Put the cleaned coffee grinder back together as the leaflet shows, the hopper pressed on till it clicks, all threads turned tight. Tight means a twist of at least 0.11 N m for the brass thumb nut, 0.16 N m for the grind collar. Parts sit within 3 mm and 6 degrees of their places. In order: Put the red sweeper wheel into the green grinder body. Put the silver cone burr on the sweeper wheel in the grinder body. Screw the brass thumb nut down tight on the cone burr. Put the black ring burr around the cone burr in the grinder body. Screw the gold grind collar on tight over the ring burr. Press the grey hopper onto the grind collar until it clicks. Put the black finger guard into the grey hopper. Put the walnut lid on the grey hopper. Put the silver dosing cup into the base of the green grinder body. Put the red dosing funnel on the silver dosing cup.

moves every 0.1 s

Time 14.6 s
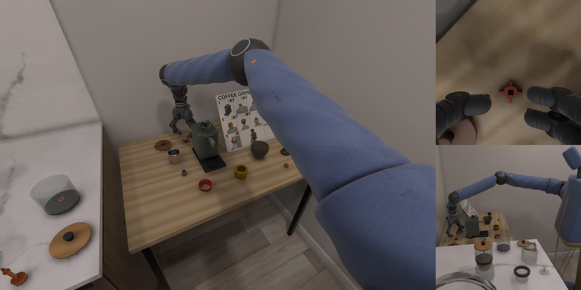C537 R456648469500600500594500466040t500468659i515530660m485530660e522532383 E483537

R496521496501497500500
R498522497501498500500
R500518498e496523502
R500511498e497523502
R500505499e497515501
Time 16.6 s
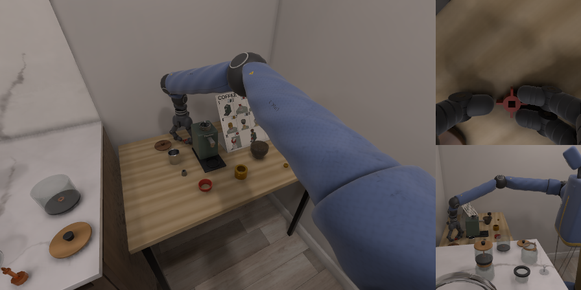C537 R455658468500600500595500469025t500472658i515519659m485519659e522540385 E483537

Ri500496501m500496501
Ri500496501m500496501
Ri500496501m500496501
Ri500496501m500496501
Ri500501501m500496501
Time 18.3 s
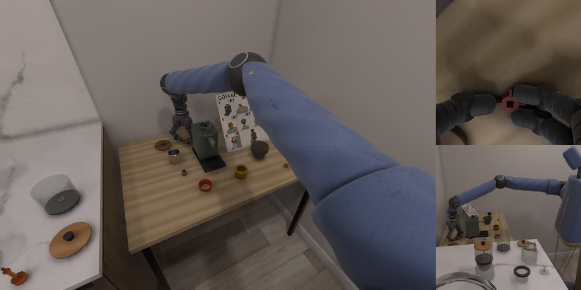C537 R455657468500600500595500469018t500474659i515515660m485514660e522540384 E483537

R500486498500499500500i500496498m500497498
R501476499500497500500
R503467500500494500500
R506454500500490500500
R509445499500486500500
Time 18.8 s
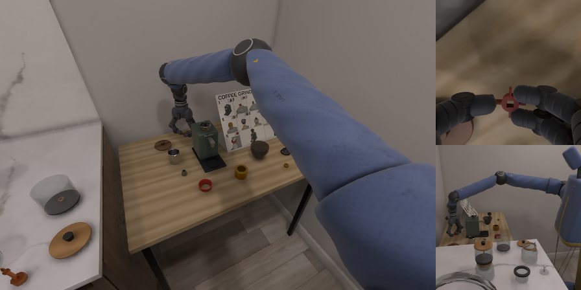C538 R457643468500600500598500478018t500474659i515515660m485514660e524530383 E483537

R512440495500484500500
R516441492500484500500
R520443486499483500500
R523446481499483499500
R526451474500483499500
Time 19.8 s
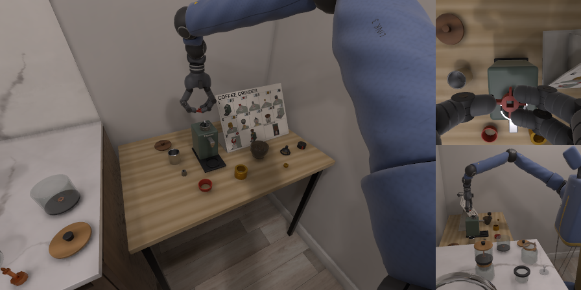C537 R483598444500600502594500534018t500474659i515515660m485514660e565488371 E483537

R515506476
R506510488499499500500
R501508495
R499503498
hold
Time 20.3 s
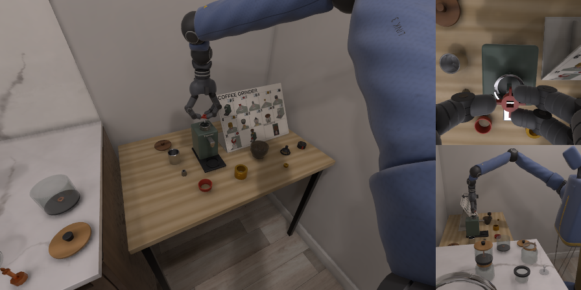C537 R487602437500600500593500537018t500474659i515515660m485514660e572488371 E483537

hold
R499504498500501500500
R499508498500502500500
R499506499
hold
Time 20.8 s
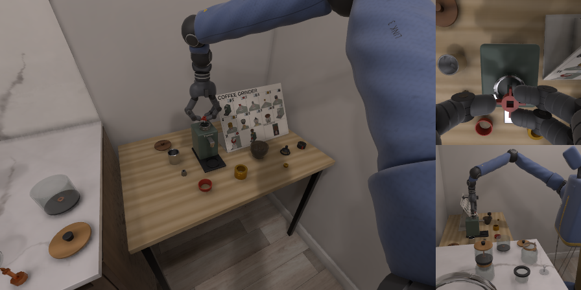C537 R487604437500600500594500535018t500474659i515515660m485514660e571490372 E483537

hold
hold
R500502498
R499506498e496504502
R499508499
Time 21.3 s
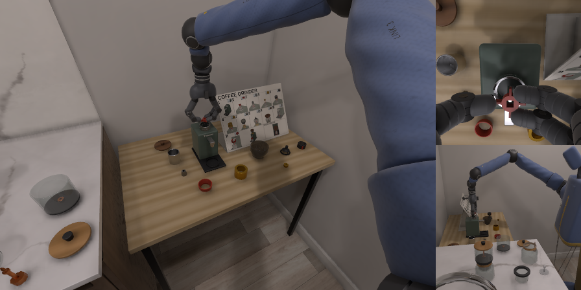C537 R486606437500600500594500535018t500474659i515515660m485514660e571490372 E483537

R499507499
R500507499
R500506498t500503498i500497498m500498499
R499503498t500501500i500499500m500499500
Rt500499500i500501500m500501500
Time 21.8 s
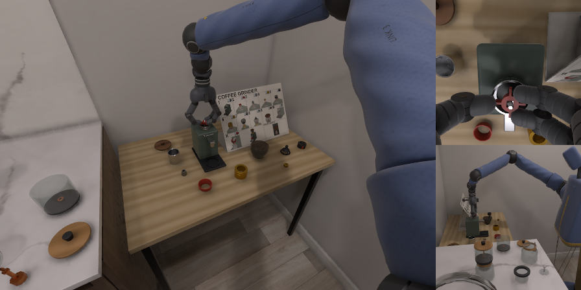C537 R486610437500600500594500535019t500474659i515515660m485514660e571492373 E483537

Rt500498500i500502500m500502500
R500498499t500496500i500504500m500504500
Rt500496500i500505500m500505500
Ri500509500m500510500
Rt500502500
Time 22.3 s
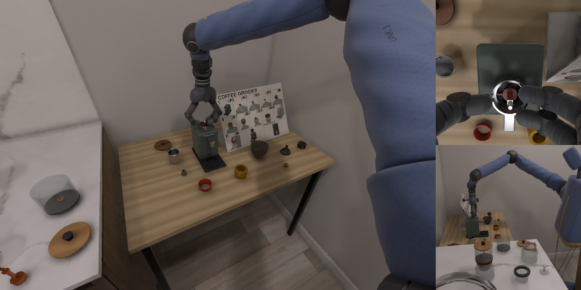C537 R487609437500600500594500535031t500469659i515523660m485522660e571492373 E483537

hold
hold
hold
hold
R499491498
R499483498
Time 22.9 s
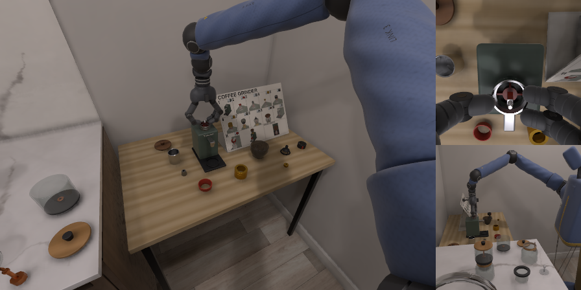C537 R487608437500600500594500535031t500472659i515526660m485526660e571491372 E483537

R499479499
R499481499
R499488499
hold
hold
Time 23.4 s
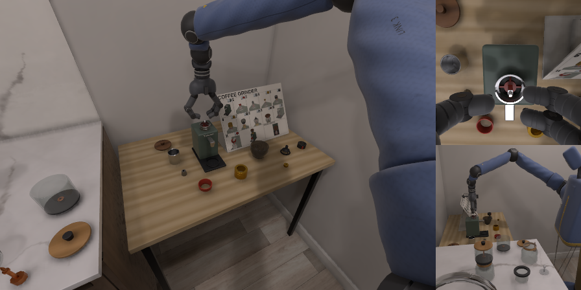C537 R486601437500600500594500535031t500472659i515526660m485526660e571488371 E483537

hold
hold
Rt500498502i500502502m500502502
Rt500485513i500516513m500516513
Rt500463520i500539520m500540520
Rt500448516i500550516m500550516
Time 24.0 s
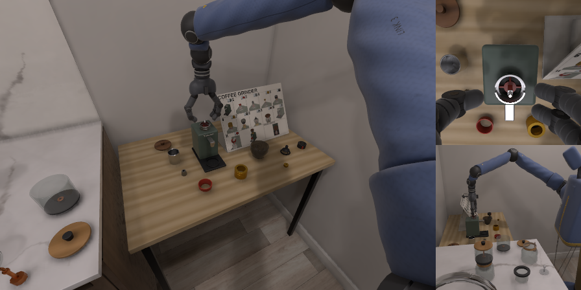C537 R487602437500600500594500535082t500448677i515552678m485552678e571488371 E483537

Rt500457506i500543506m500543506
Rt500472498m500524499
Rt500486497i500515497m500515497
Rt500493498
hold
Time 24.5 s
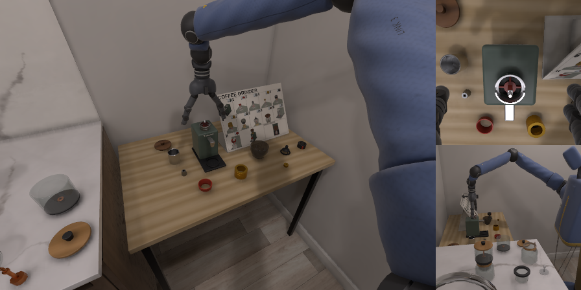C537 R487602437500600500594500535152t500408677i515590678m485590678e571488371 E483537

R499497492t500508499i500492499m500492499
R498496479t500512500i500488500m500488500
R496495469500499500500t500511500i500489500m500489500
R494497464t500509500i500489500m500489500
R493500464t500507500i500489500m500489500
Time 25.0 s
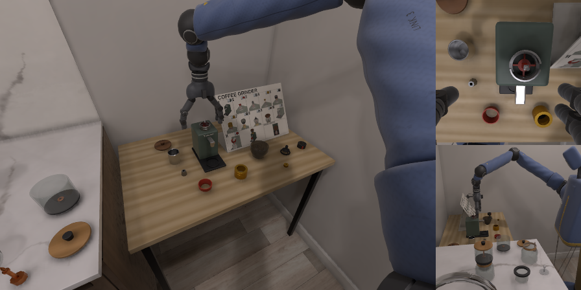C537 R485601424500600501593500536129t500423677i515574679m485574678e575486369 E483537

R491502466t500506500i500489500m500489500e503498499
R489504469t500506500i500489500m500489500
R487506471t500507500i500489500m500489500
R486509474t500507500i500489500m500489500
R486511478t500508499i500489500m500489500
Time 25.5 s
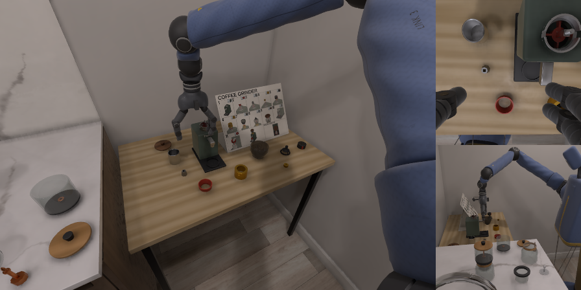C537 R478605410500600500593500536102t500433677i515557678m485557678e576486369 E483537

R486513481t500509499i500489500m500488500
R486514484t500509500i500488500m500488500
R486515488t500509500i500488500m500488500
R487516491t500509500i500488500m500488500
R488516493t500509500i500488500m500488500
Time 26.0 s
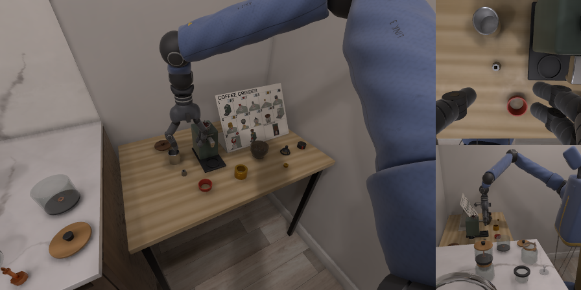C537 R471614403500600500593500536071t500447677i515540678m485540678e570490372 E483537

R489516494t500511500i500487500m500488500
R490515495500499500500t500512500i500488500m500488500
R491515497t500512500i500494500m500494500
R492515498t500512500i500495500m500495500
R493514499t500512500e491509505
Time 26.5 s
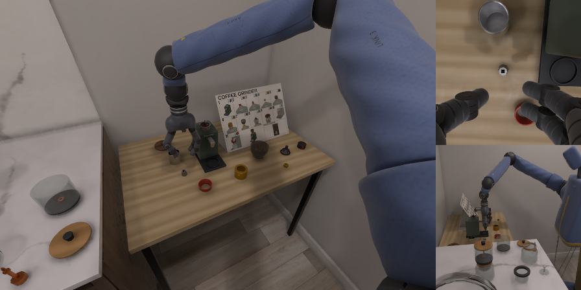C537 R467623402500600500593500537041t500464677i515527678m485527678e565496375 E483537

R493514499t500501499i500497499m500497499e491508504
R493513499t500503499i500496499m500496499
R494512499t500501500i500499500m500499500
R495511500t500506500i500498500m500498500
R496511500t500506499i500498499m500498499
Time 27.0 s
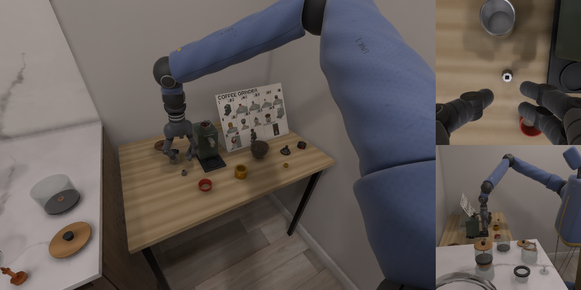C537 R464631403500600500593500537030t500471676i515524678m485524678e560500378 E483537

R496511499t500502500i500502500m500502500
R497510499t500501500
R497510499
R497509500
R498509500
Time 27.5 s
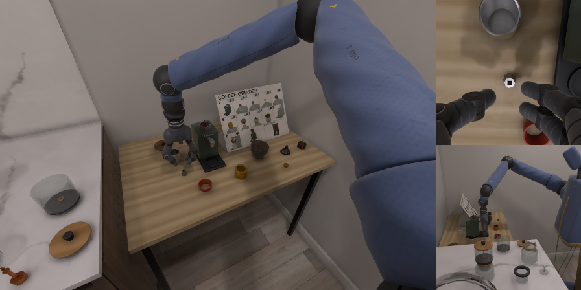C537 R463636403500600500593500537032t500472676i515526678m485526678e559503379 E483537

R498508499
R499508499
R499507499
R499507499
R499507499
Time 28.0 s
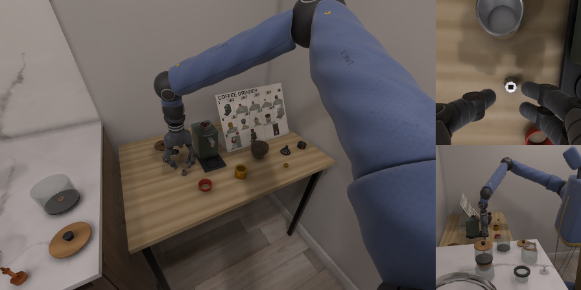C537 R462641403500600500593500537032t500472676i515526678m485526678e558506380 E483537

R500507499
R500505499
hold
hold
hold
R499508500
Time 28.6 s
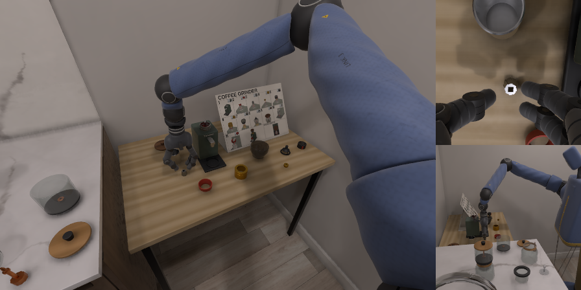C537 R462643403500600500593500537032t500472676i515526678m485526678e557508381 E483537

R499518500
R499522500
R499517499e495511504
R499509499
hold
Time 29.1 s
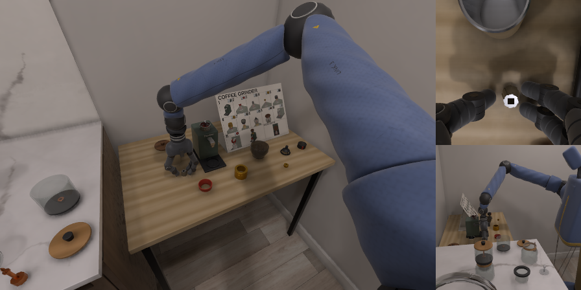C537 R462652403500600500593500537032t500472676i515526678m485526678e555514383 E483537

R500499498
hold
Rt500503500i500496500m500496500
Rt500504500i500495500
Rm500496500
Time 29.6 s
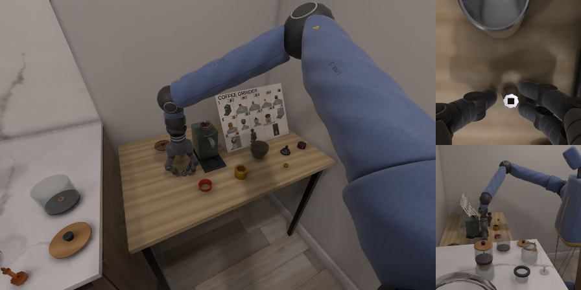C537 R462652403500600500593500537026t500475676i515523678m485523678e555513383 E483537

Rt500504500i500495500m500496500
Rt500504500i500495500m500496500
Ri500495500m500496500
Rt500504500i500495500m500496500
Rt500504500i500495500m500496500
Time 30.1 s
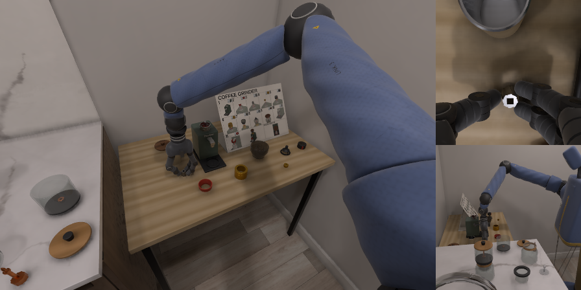C537 R462652403500600500593500537016t500480676i515517678m485518678e555513383 E483537

Ri500495500m500496500
Rt500499500i500500499m500495500
Rt500501500i500498499m500499500
Rt500505498i500496498m500498499
Rt500508497i500494498m500497498
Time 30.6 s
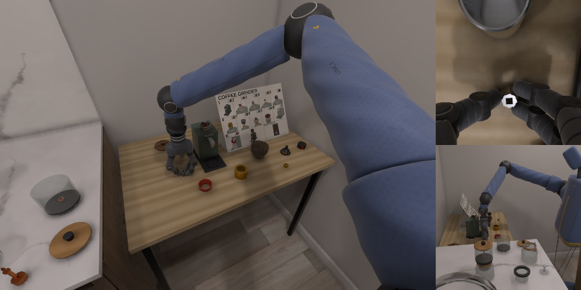C537 R462652403500600500593500537013t500480677i515515678m485515678e555513383 E483537

Rt500507498i500495499
Ri500494499
Rt500506498
Ri500494498
hold
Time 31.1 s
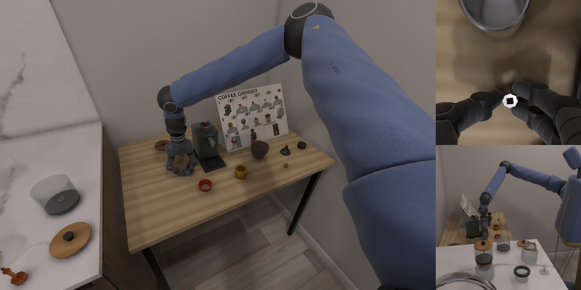C537 R462652403500600500593500537011t500481676i515514678m485515677e555513383 E483537

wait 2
Rt500507498m500497499
hold
R499500499m500496499
Rt500507497
Rt500508497i500493498
Rt500509496i500492497m500495498
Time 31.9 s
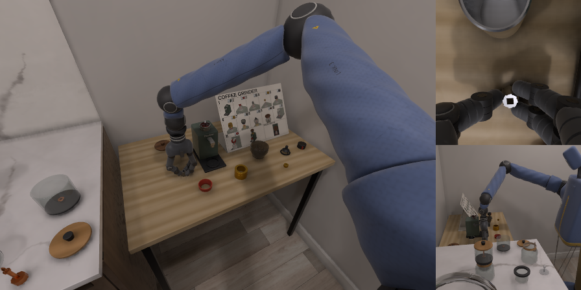C537 R462652403500600500593500537010t500482676i515514678m485515678e555514383 E483537

R500497499
R501488499
R502474499
R505457500500501500500
R508445501
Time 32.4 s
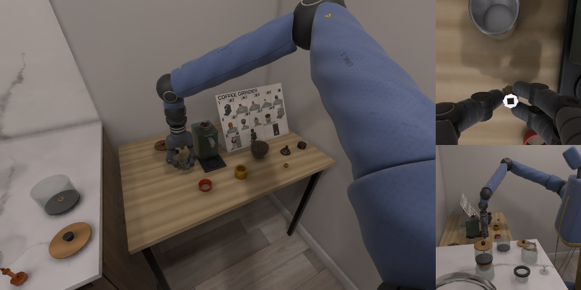C537 R464639403500600500593500536010t500482676i515514678m485515678e559508381 E483537

R511438504500501500500e517465485
R513436507500501499500
R516435513500502499500
R517438518
R520442526499502500500
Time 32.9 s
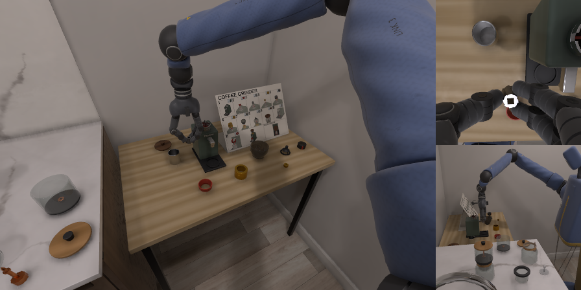C537 R472606411499600500594500534010t500482676i515514678m485515678e569489372 E483537

R523449533500503499500e509478486
R525462542500503499500e502485490
R524475548500502499500e497494497
R521492545500502499500e494504504
R516504537e493509507
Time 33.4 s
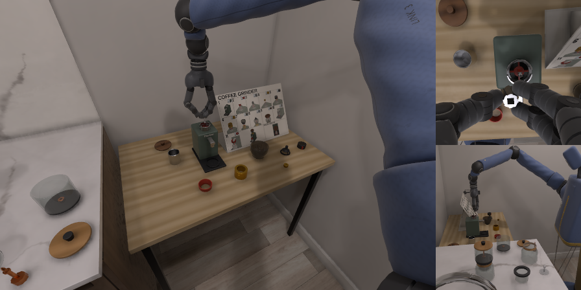C537 R486594435500600499596501529010t500482676i515514678m485515678e571484368 E483537

R509512522501501499500e495512507
R503512508e497510506
R500506500e499507504
R499500498501500500500e499504502
R499499498
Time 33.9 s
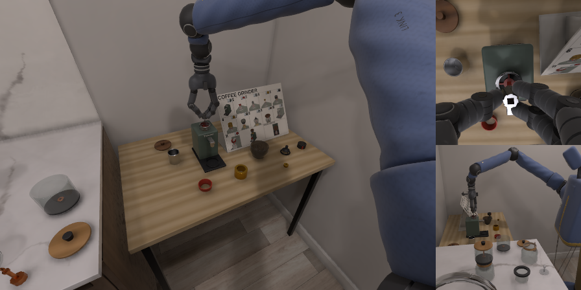C537 R487597437500600500596500529010t500482676i515514678m485515678e571486369 E483537

hold
R499500499
R499504499
R499508498
R499510498
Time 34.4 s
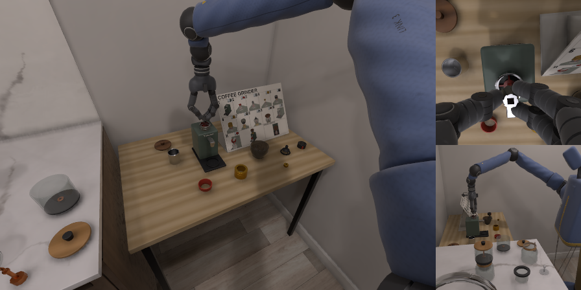C537 R487600437500600500596500529010t500482676i515514678m485515678e571488370 E483537

R499510498
R499509499
R499509499
R499508498
R499507498
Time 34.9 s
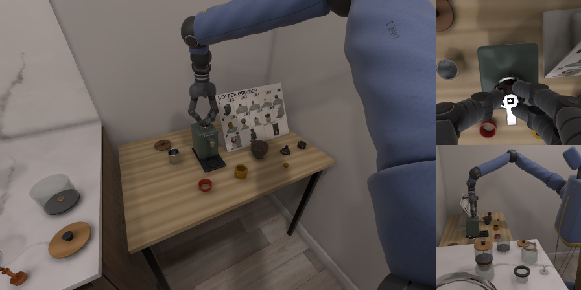C537 R486605437500600500596500529010t500483676i515515678m485515678e571490372 E483537

hold
hold
hold
R499500499t500504499i500496499m500497499
Rt500499500i500499500m500499500
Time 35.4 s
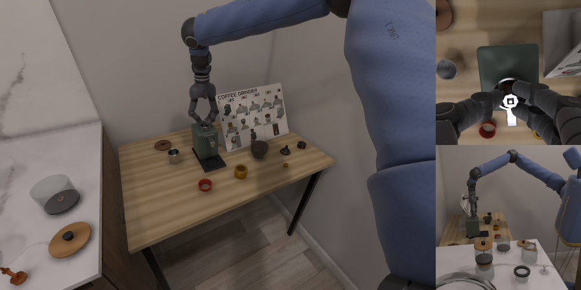C537 R486606437500600500596500529011t500482676i515515678m485515678e571491372 E483537

Rt500498500i500502500m500502500
Rt500497500i500503500m500503500
Rt500496500i500505500m500504500
Rt500493500i500510500m500508500
R500500499i500511500m500509500
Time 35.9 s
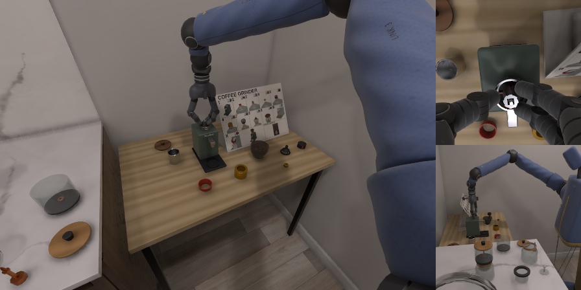C537 R486606437500600500596500529021t500476676i515519677m485520677e571491372 E483537

Ri500511501m500509501
Ri500509501m500508501
Rt500500501i500507502
Rm500505502
hold
hold
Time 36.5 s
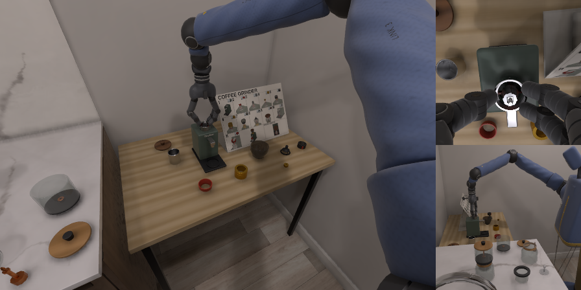C537 R486606437500600500596500529030t500474677i515527678m485526678e571491372 E483537

R500500499i500502502
Ri500497500
R500494499i500495499
R500483499m500504502
R502477498t500499499i500499499m500501500
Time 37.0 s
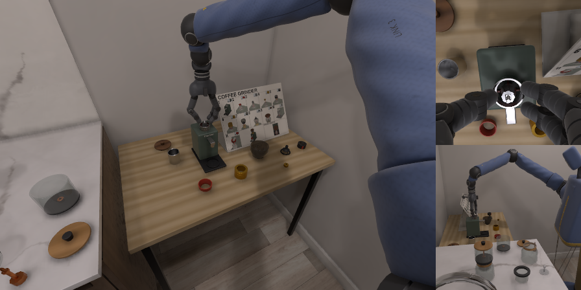C537 R487602437500600500596500529030t500474677i515525678m485528679e571489371 E483537

R507479496t500499500m500498500
R520485493m500497499
R537489489
R552494485500499500500e547495487
R561499483
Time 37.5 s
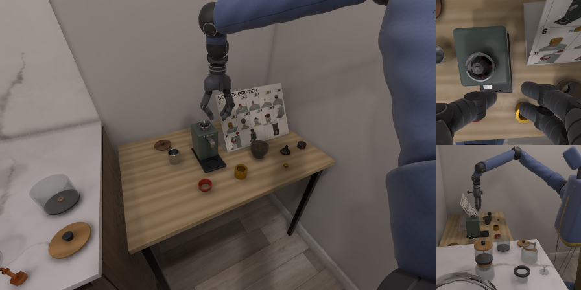C537 R508597431500600501595500530030t500473677i515526678m485526678e592485364 E483537

R564506482500499500500
R564512482499499499500
R563517483499498499500e552512483
R561522485
R560526485500499500500
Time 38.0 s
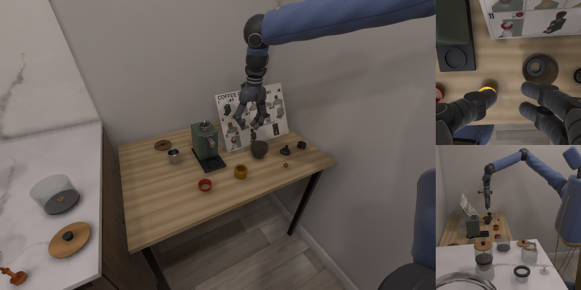C537 R538606424499600500595500532030t500473677i515526678m485526678e616490356 E483537

R559530486500498499500
R557534487500498499500e543525484
R554537488e539525484
R551540488500499499500e538528484
R549542489500498500500e535531485
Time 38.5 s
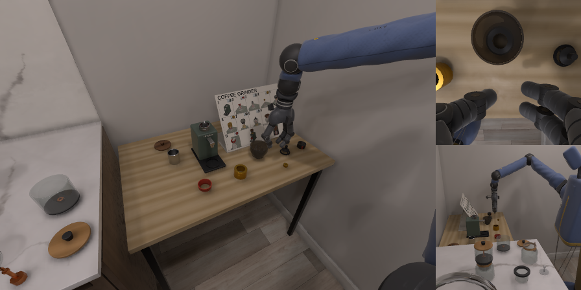C537 R571629417499600500594501535030t500473677i515526678m485526678e644507344 E483537

R544542490e534539487
R537540492e533550490
R526533494501499499500e524545494
R514523497e512528498
R504512498e502510501
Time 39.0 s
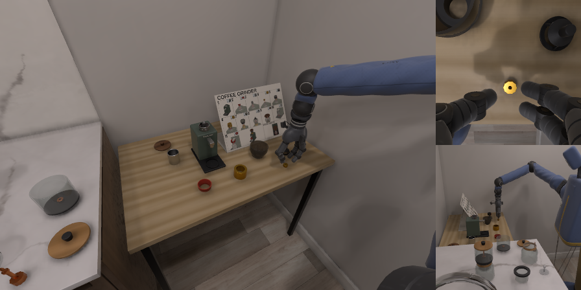C537 R583645414500600500593500537030t500473677i515526678m485526678e654523341 E483537

Re500504501
hold
hold
hold
R498510501e499512505
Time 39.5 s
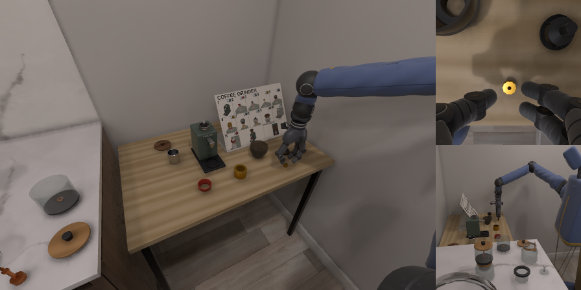C537 R583646414500600500593500537030t500473677i515526678m485526678e654524341 E483537

R497520501e498519508
R498521501e498517507
R499513500e500511503
hold
R500503498
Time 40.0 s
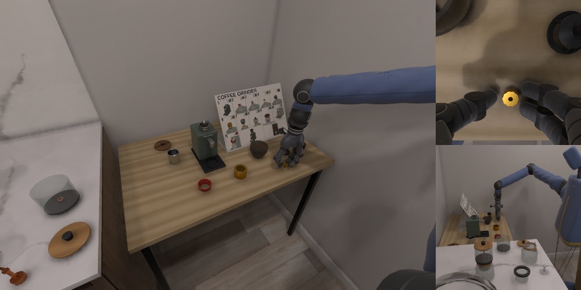C537 R582653415500600500593500537030t500474677i515526678m485526678e654529343 E483537

hold
Rt500499500
Rt500504500i500496500m500496500
hold
Ri500496500
Rt500505500i500496500m500496500
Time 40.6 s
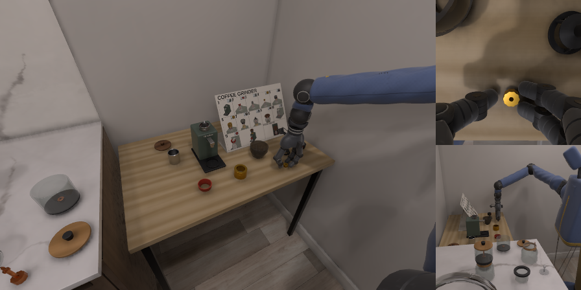C537 R582653415500600500593500537025t500475677i515522678m485523678e654529344 E483537

Rt500505500i500496500m500496500
Rt500505500i500496500m500496500
Rt500506499i500496500m500496500
Ri500496500m500496500
Rt500506499i500496500m500496500
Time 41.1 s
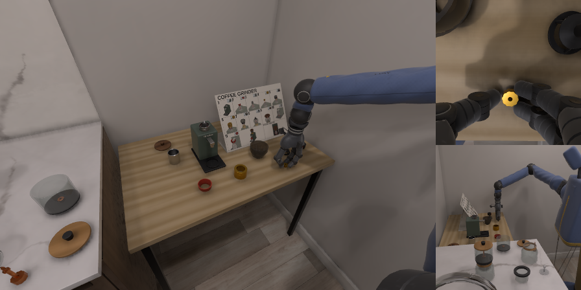C537 R582653416499600500593501537016t500479676i515516678m485517678e654529343 E483537

Rt500505500i500496500m500496500
R500502498500500499500i500496500m500496500
Rt500499500i500495500m500501500
Rt500504498i500498499m500498499
R500503498t500510496i500494497m500493497
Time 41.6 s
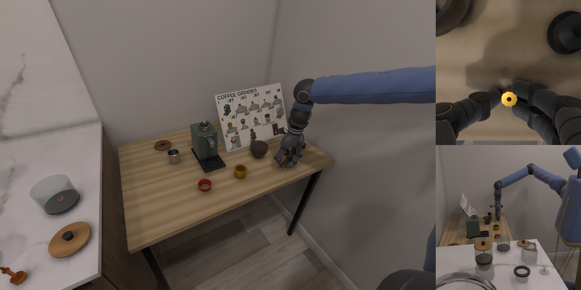C537 R582653415500600500593500537013t500480676i515513678m485516678e654529343 E483537

Rt500517493i500490495m500488495
Rt500517493i500489495
Rm500489496
Rt500515494
Ri500490496m500489496
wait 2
R499494498
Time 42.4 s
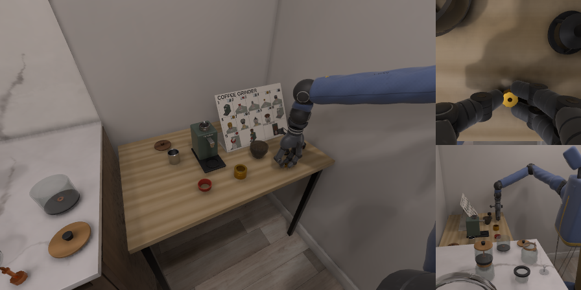C537 R582653415500600500593500537009t500482675i515512677m485514677e654529344 E483537

R496486499
R487474501
R476465503500498500500
R465457506500497500500e479477514
R458453508500496500500e472473518
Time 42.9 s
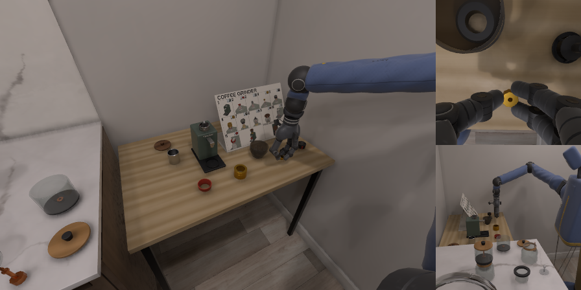C537 R573640417500600500592500539009t500483675i515512677m485515677e649523346 E483537

R454451509500496499500e468472519
R453453509500495499500e465474520
R451455509500495500500e463474519
R449457509499495500500e460473519
R448459510499494500500e458475518
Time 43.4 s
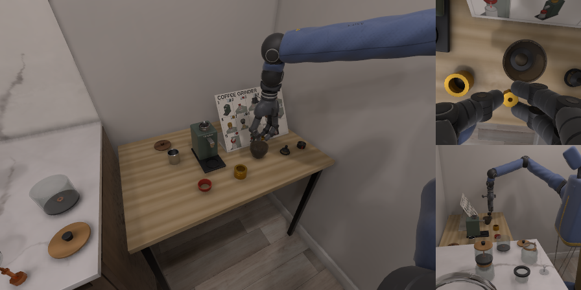C537 R548616423500600500589500547009t500483675i515512677m485515677e630507356 E483537

R446461510500493500500e456476517
R445463510500493500500e454478516
R444466511500492500500e451480516
R442469512500492500500e448483516
R440473512500491501500e446485515
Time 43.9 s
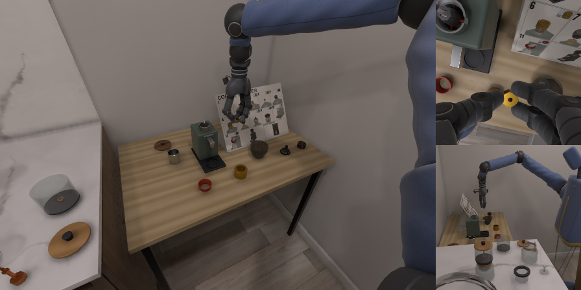C537 R519597429501600500581500558009t500483675i515512677m485515677e604494365 E483537

R438479512500491501500e444488514
R439486511501490500500e442490512
R446498510501491500500e443486506
R456509508501493500500e449483500
R474515504501495501500e469493502
